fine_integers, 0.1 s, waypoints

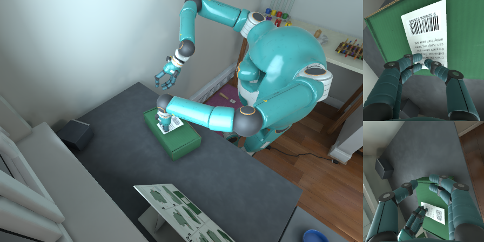R 551 -120 185, 56 -4 -83, -82 -20 -54, 22, tips 0 -20 146, 12 19 146, -12 19 147. L 575 62 96, 4 -35 -94, -8 93 -35, 3, tips 0 10 144, 12 -10 146, -12 -10 146. Base. Camera 632 664 838, -15 -62 -77, -97 23 1
55101,-12045,18535,-20987,17279,-6796,2196,0,-1990,14558,1151,1943,14634,-1152,1888,14698,57518,6219,9596,-1424,30610,-5487,326,0,1019,14443,1151,-1036,14630,-1151,-1000,14647,0,0,0

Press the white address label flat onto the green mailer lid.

55225,-11988,18490,-20986,17289,-6838,2193,0,-1952,14549,1151,1963,14637,-1151,1853,14709,57631,6391,8790,-1447,30689,-5448,1522,0,2107,14937,1152,-1059,14585,-1152,-939,14680,20,33,-3
